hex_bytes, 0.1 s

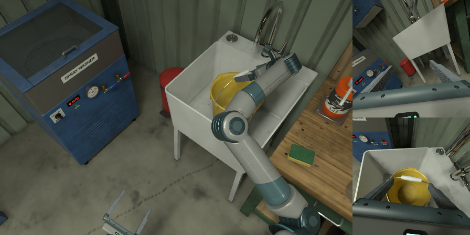R 306 909 850, -35 76 55, 84 0 54, 120. L -211 1158 336, 42 18 89, 81 38 -45, 128. Camera 1891, -2 83 56, 100 3 0

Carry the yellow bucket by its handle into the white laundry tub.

7FC7FD6FA8008008000F6800800800800800800000
